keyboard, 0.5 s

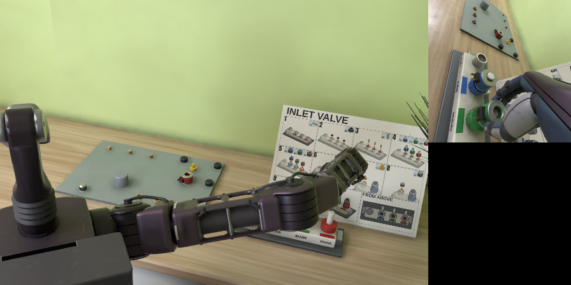R 279 773 1006, 5 100 3, -65 1 76, 28, tips 13 18 104, 20 58 105, 6 59 105, -8 36 47, -18 35 42. Base. Camera 877, 2 51 86, 100 -5 0

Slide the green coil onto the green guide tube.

> f14 x15 thumb 2 1 -1 index 0 2 0 middle 0 0 -1
